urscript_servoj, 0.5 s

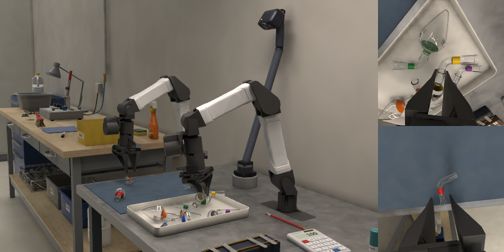R joints 0 12 105 62 93 85, 383 -264 907, 2 -6 -100, 100 9 1, 33. L joints 23 14 103 70 94 60, 306 168 912, -8 12 -99, -58 80 14, 18. Camera 1057 1299 1331, -51 -85 -14, -85 52 1
servoj([0.0043, 0.2175, 1.8309, 1.0761, 1.6260, 1.4897]) # right
rq_move(143) # right
servoj([0.4042, 0.2456, 1.7926, 1.2250, 1.6452, 1.0391]) # left
rq_move(193) # left

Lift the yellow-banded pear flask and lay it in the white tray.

servoj([0.0043, 0.2453, 1.9250, 0.9763, 1.6431, 1.4965]) # right
servoj([0.4008, 0.2698, 1.8898, 1.1259, 1.6457, 1.0391]) # left
rq_move(206) # left
